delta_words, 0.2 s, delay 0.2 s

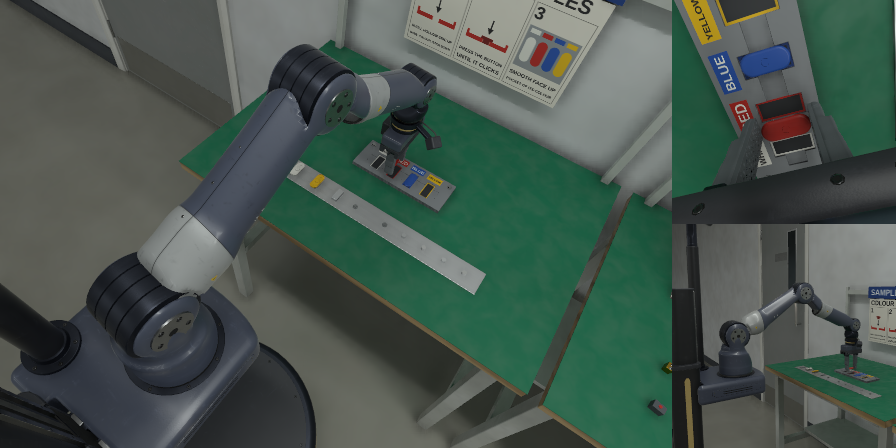R 195 806 704, 1 100 0, -57 0 -82, 44. Base. Camera 849, 6 84 54, 100 -7 0

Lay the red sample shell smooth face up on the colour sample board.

R right 6 down 9 near 1 tipnear 6 cw 1 tipright 8 close 3 B500500500
